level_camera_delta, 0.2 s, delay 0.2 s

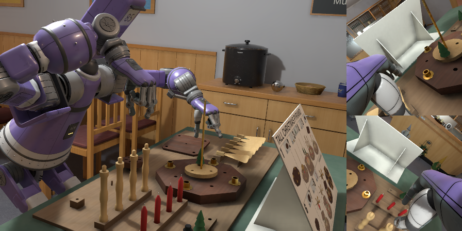R -72 223 887, 1 100 0, 89 0 -45, 16, tips 15 25 125, 15 69 126, 7 43 74, -10 40 66. L 148 377 1223, 17 97 -19, -65 26 72, 72, tips 15 12 123, 15 -106 124, 6 -44 74, -10 -40 66. Base. Camera 485, 2 25 97, 100 -6 0

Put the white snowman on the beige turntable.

R513513479500494500503t500498500i500502500m499500500r500500500 L500500500t500500500i500500500m500500500r500500500 B500500500
